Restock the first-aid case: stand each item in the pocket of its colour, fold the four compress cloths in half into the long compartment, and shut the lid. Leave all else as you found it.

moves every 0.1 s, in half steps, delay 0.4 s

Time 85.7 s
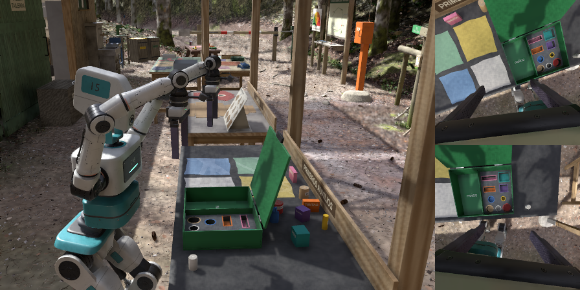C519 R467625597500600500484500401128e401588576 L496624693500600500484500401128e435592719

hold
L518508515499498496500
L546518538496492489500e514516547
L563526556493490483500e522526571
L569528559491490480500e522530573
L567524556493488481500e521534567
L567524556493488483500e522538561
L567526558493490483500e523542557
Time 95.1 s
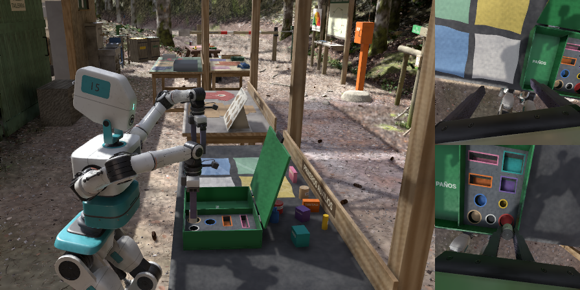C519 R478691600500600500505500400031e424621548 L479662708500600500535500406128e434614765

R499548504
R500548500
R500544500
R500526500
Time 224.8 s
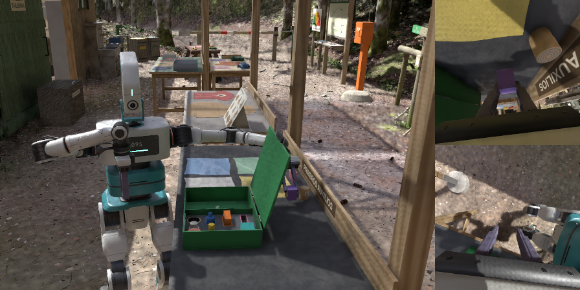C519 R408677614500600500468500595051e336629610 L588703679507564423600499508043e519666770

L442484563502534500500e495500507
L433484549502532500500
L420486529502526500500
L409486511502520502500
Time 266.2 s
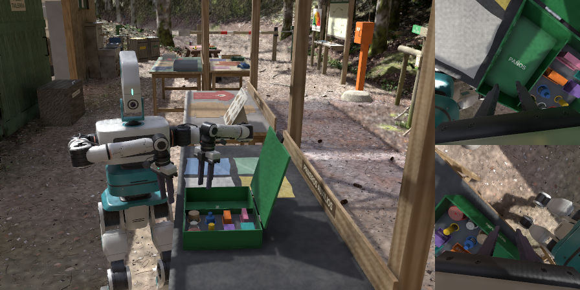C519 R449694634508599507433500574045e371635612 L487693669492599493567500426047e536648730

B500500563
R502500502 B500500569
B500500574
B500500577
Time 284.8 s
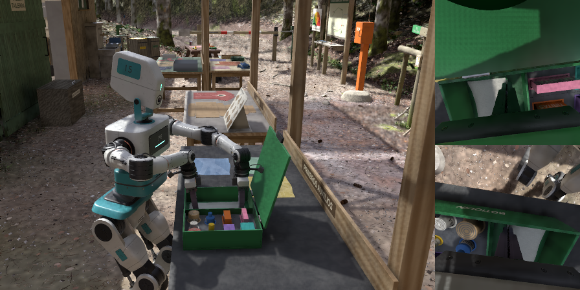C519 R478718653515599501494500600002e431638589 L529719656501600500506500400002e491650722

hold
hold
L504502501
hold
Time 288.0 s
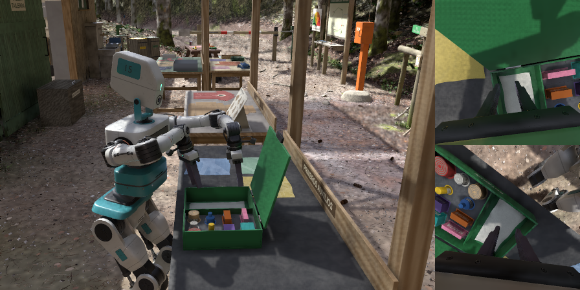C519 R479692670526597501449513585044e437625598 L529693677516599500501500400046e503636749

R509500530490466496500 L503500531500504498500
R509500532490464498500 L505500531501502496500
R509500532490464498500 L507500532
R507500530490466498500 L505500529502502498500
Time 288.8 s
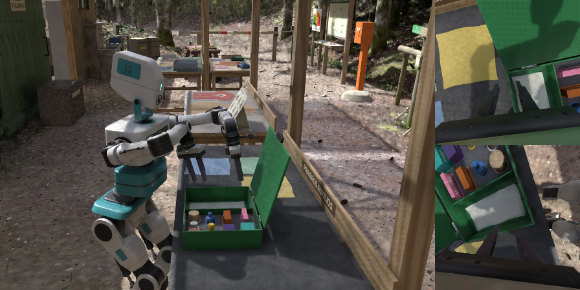C519 R482692683528596500414525544047e447622609 L530692690521598501498501400046e505635763

R509500528490466498500 L507500530502502498500
R511500528490466498500e512494526 L507500530501504496500
R513500529490466498500 L507500530
R515500529488466498500 L507500530500502498500
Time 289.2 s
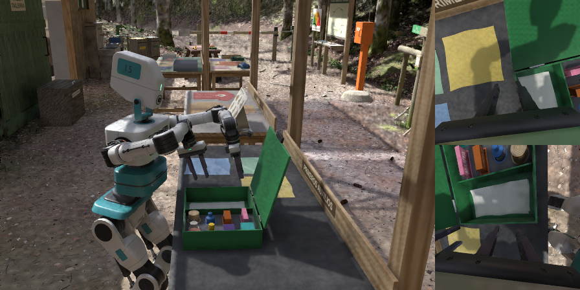C519 R484692690530595501406530517047e451622615 L531692697523597501496502400046e505635770

R518502527488466500500 L511500528503502496500
R518502527486466500500 L514500527503502496500
R520502526486466498500 L518500523501504496500
R520502526486466498500 L521502520499504496500
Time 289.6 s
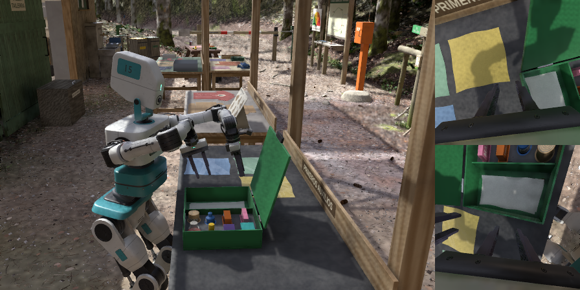C519 R486692696531595501405531489047e454621621 L533692703525597501494502400046e505635776

R520502526486466500500 L526504517499502496500
R520502526488466500500 L528502515499502496500
R520502526488466500500 L528502513499502496500
R522502526486466498500 L529502509496502497500
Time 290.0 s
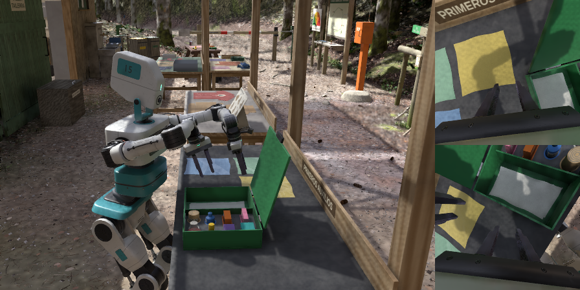C519 R491692702532595499412529462047e457621628 L536692709528596501491503400046e504636781

R522502526486468498500 L531504509496502497500
R522502526486468498500 L531502509499502496500
R520500524486466500500 L529502507499502496500
R520500524488466500500 L529502507499504496500
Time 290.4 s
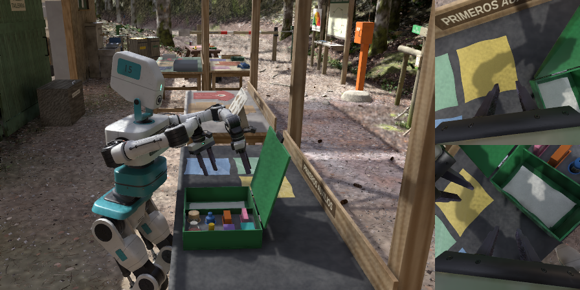C519 R495693708532595497425523438047e460622635 L542693712531595499490502401046e504637785

R522502526488466498500 L531502509499504496500
R522502526486466498500 L531502509497502495500
R520502528486466500500 L529502511497502495500
R520502528486466500500 L527502509499502496500
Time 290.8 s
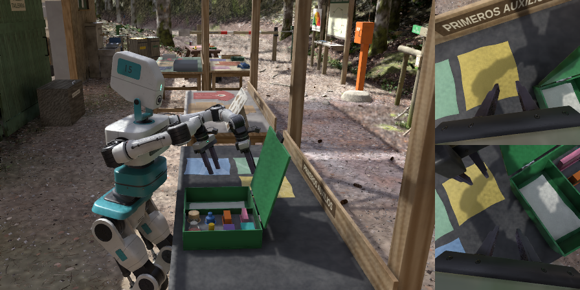C519 R500693713534594495444516419047e462622643 L549693714533594497488501401046e504638787

R522502526488466498500 L515502505
R520500524488468498500
R512500514492480499500 L500500500
hold
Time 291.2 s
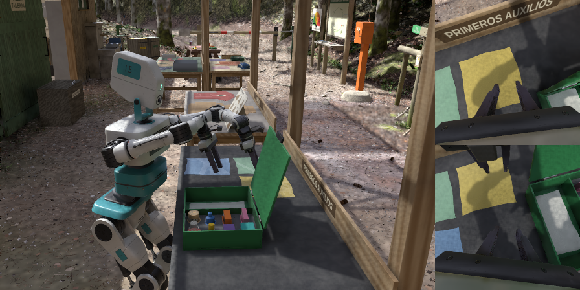C519 R504693719535593494467507406047e463623650 L555694716536593494486500401046e503639789

hold
R500500500
B500500501
B500500511
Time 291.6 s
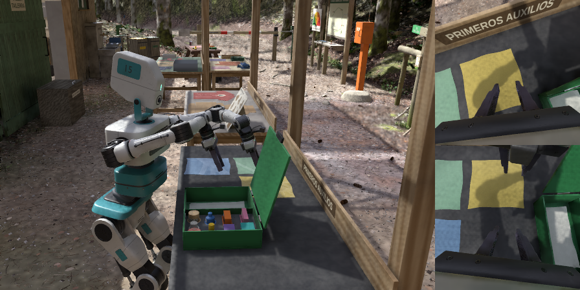C519 R508694723537593494485500401047e463624655 L557694716537593495486500401046e503639789

B500500528
R500500502 L502500502 B500500543
L501500504 B500500548
B500500542
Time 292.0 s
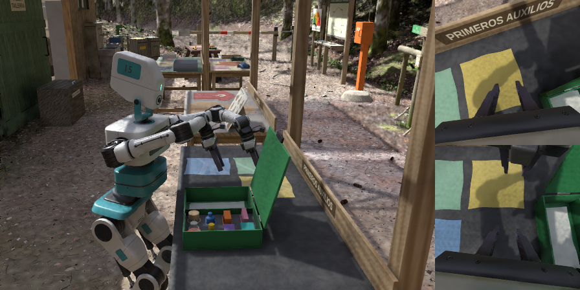C519 R508694724537593495485500401047e463624655 L557694717537593495486500401046e503639789

B500500526
hold
L501500496
R500500498
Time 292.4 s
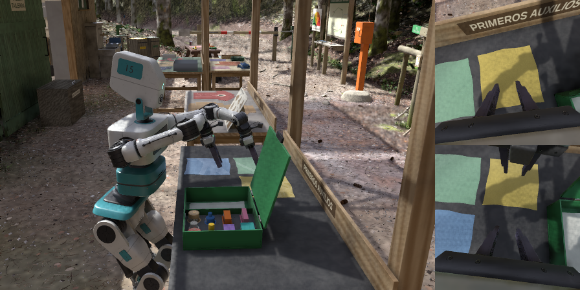C519 R506694738538593499498500400047e470624663 L555694737537593499499500400046e494639801

hold
hold
hold
R530514493500500498500 L530512493501500496500
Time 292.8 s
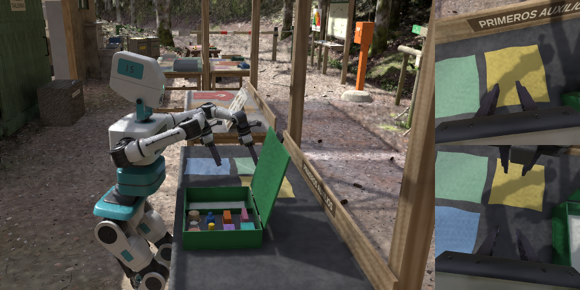C519 R505694741538593500501500400047e472624666 L555694741537593500501500400046e490639805

R557528487501498496500 L557526487501500494500
R569536486501498494500 L568536483501500494500
R567532485499500492500 L568532483499500492500
R567530487499502492500 L567530485499502492500
R567532487501502494500 L567530485499502492500
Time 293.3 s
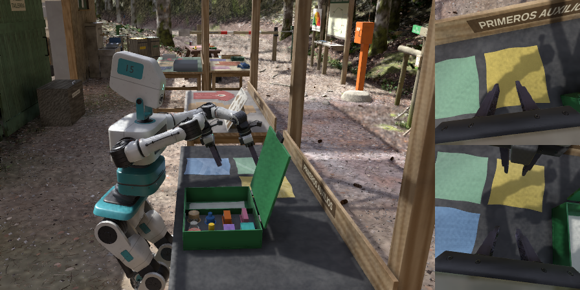C519 R507695740538592500501500400047e472625666 L557695741538592500501500400046e491640803

R567534485501500494500 L568532483499500492500
R565532487501500492500 L566532485499500492500
R556532491501500492500 L557532487501502492500
R546534494 L548534492501502494500
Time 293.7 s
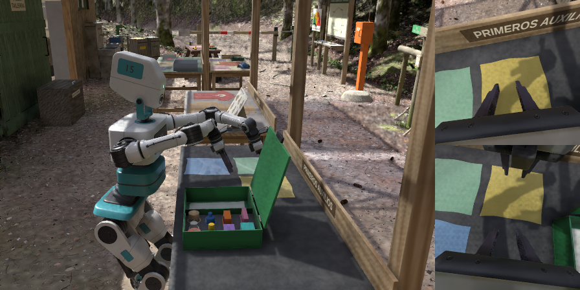C519 R522702737543590500501500400047e474630665 L572702737542591501501500400046e495644794

R533536496 L535536496
R525536498 L525536498
R520536503 L520536501
R516534503e500530510 L518536501
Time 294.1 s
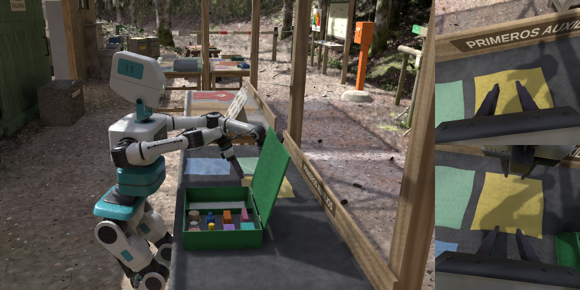C519 R536709734547588500500500400047e475637666 L586709734546589501501500400046e497648783

R510522500e502526502 L512522500
Re502508502
hold
hold
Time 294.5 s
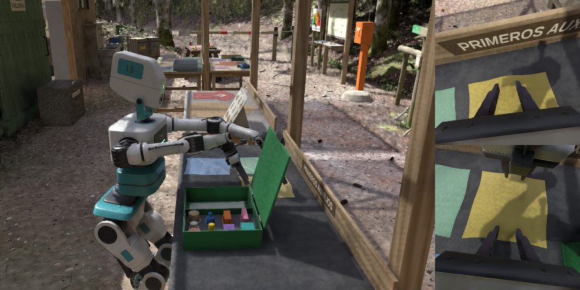C519 R543717734547588501501500400047e476643669 L592717734547588500500500400046e498653776

hold
R500502500 L500504500
R500504500 L500506500
L500506500
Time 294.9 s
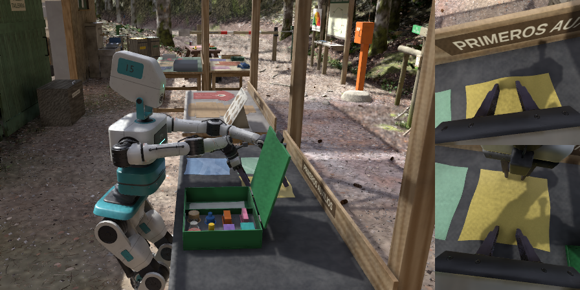C519 R544720733547588501501500400047e476646669 L593720734548588500500500400046e498654774

R500502500 L500506500
R500502500 L500506500
R500504500 L500506500
hold
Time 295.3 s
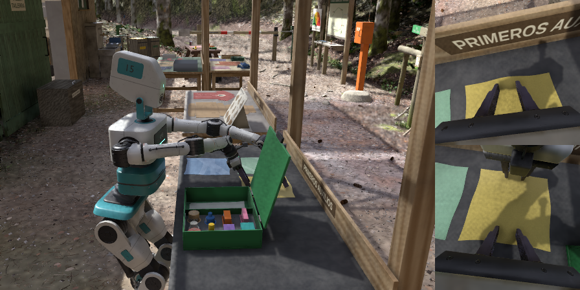C519 R544721734547588501501500400047e476646669 L593721734548588500500500400046e498655774

R500502500
R500502500
hold
R500500500498500500497
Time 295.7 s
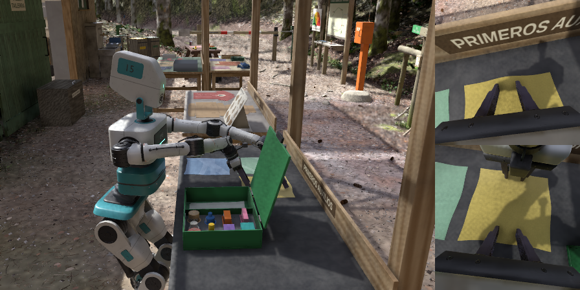C519 R544721734547588501501500400047e476646669 L593722734548588500500500400046e498655773

hold
hold
hold
hold
hold
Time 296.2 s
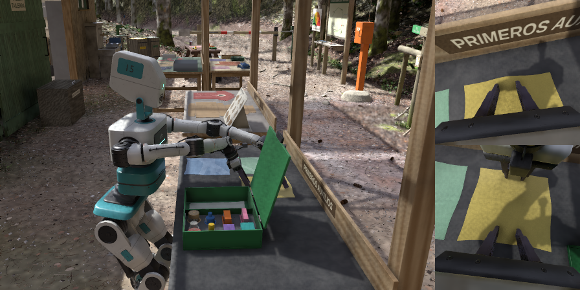C519 R544722734547588500501500400047e476646670 L593722734548588500500500400046e498655774

R500502500 L500504500
R500504500500500500503
hold
R500506500 L500506500
hold
R500506500502500500497
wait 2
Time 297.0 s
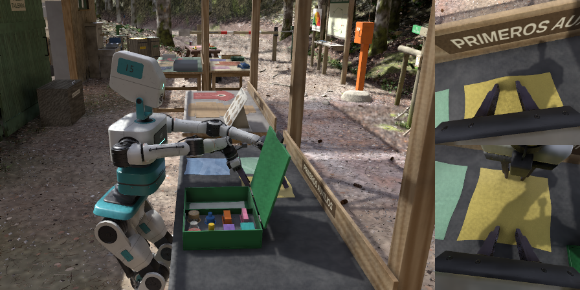C519 R544722734548588500501500400045e476646670 L593722734548588500500500400046e498655774

R500506500500500502509
hold
hold
R500506502500500500500
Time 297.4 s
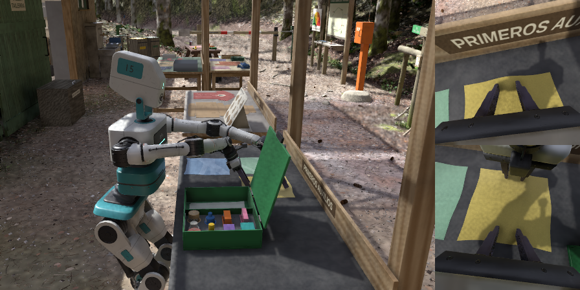C519 R544722733548588501501500400047e476646669 L593722734548588500500500400046e498655774

hold
hold
hold
hold
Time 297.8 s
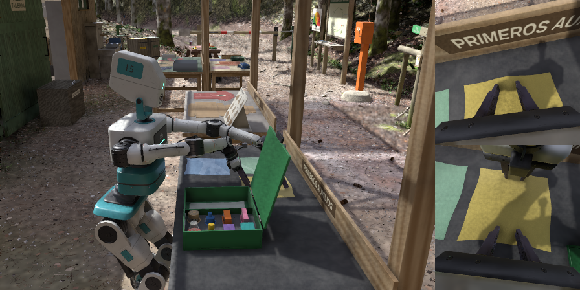C519 R544722733548588501501500400046e476646669 L593722734548588500500500400046e498655774

hold
hold
R500506500500500502493 L500508500500500500492
hold
R500506500500500500493 L500506500
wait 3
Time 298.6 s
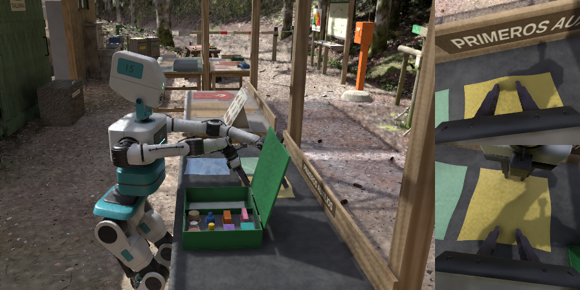C519 R544722733548588500501500400046e476646669 L593722734548587500500500400046e498655774

R500506500500500502494 L500506500500500502495
hold
hold
R500508500
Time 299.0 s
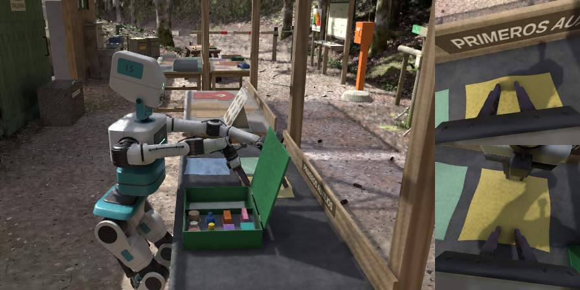C519 R544722733548588500501500400039e476646669 L593722734548587500500500400039e498655774

hold
hold
R500508500500500502494 L500508500500500500493
hold
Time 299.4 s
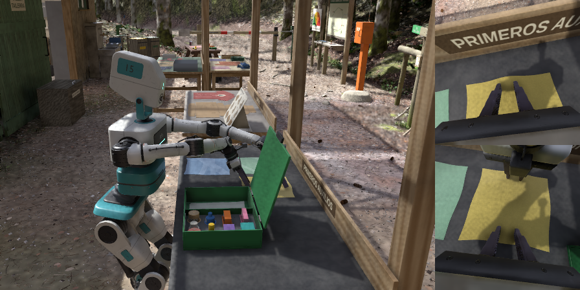C519 R544722734548588500501500400034e476646669 L593722734548588500500500400034e498655774

R500506500
L500506500500500502504
R500508500 L500506500500500502508
hold
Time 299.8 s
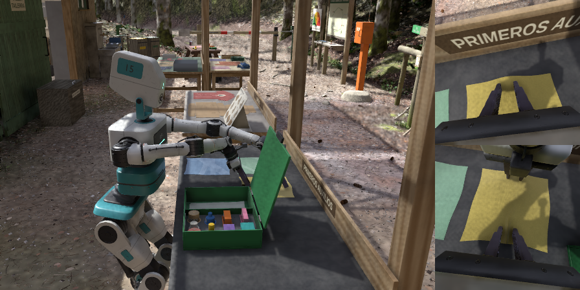C519 R544722734548588500501500400029e476646669 L593722734548587500500500400034e498655774

R500506500500500500494 L500508500500500500494
hold
R500508500500500502494 L500506500500500502494
hold
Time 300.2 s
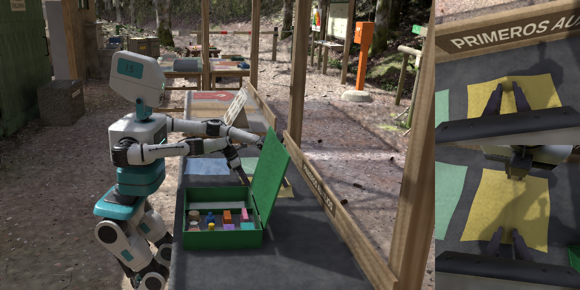C519 R544722734548588500501500400029e476646670 L593722734548588500500500400028e498655774

hold
R500506500
R500506500500500500494 L500506498500500500495
hold
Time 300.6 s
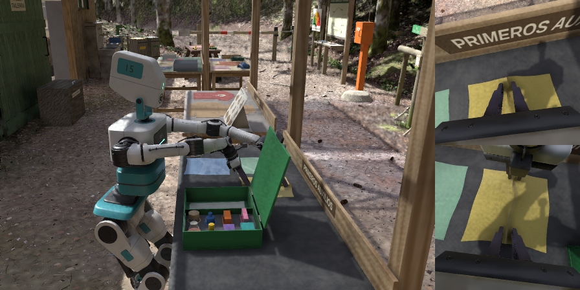C519 R544722734548588500501500400023e476646670 L593722734548588500500500400023e498655774

hold
hold
R500508500500500502494 L500508500500500502493
hold
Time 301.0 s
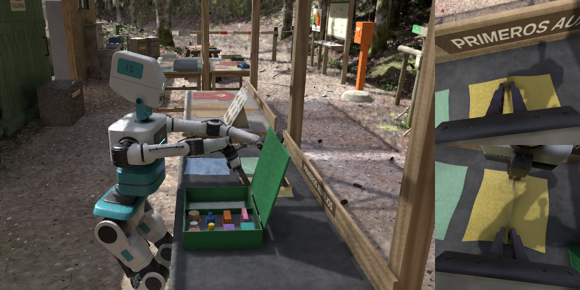C519 R544722734548588500501500400017e476646670 L593722734548588500500500400018e498655774

L500506500
hold
R498506500500500500495 L500508500500500500495
hold
R500506500500500502497 L500506502500500502497
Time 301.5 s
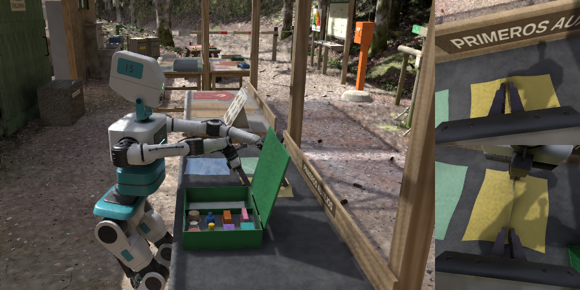C519 R544722734548588500501500400012e476646670 L593722734548588500500500400011e498655774

R500508500
hold
hold
R500506498 L500508500
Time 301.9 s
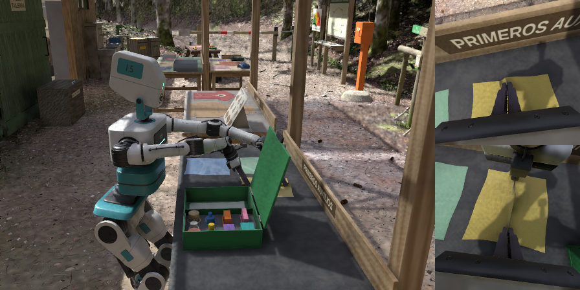C519 R544722734548587500501500400002e476646669 L593722734548587500500500400002e498655774

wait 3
R500508498
hold
hold
R498490498500502502500 L500490502
R498474498 L498472502
R498462500500502500500 L498456500
R496460501 L498456500
R496460499 L498460500
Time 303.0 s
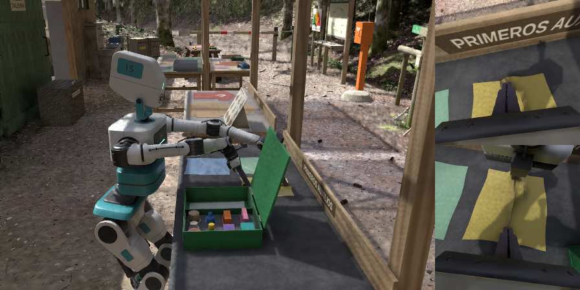C519 R544722734548588500501500400002e476646670 L593722734548588500500500400002e498655774

R498458500 L498460500
R496452499500500502500 L496454499
R494448501 L494448499502500502500
R492448501500500502500 L492446501
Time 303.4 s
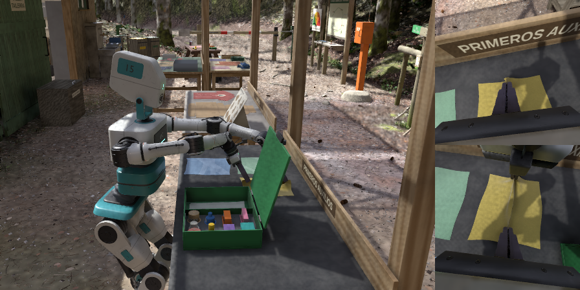C519 R543715733548588500499500400002e476642669 L593714734548588500500500400002e498652775

R492448499 L492446499500500502500
R490448498500500502500 L490446500
R484450499501500504500 L484450499499498504500
R466460498501498506500 L465462502499496506500
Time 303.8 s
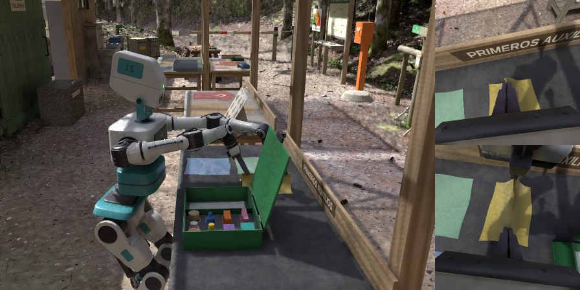C519 R542704733547588500499500400002e475637668 L592704734547588500500500400002e498646776

R446474497499494508500 L446474505501494506500
R436486495499492508500 L436486509501492506500
R430498494499492508500 L429498510499492508500
R430500496501492508500 L427504510498492510500
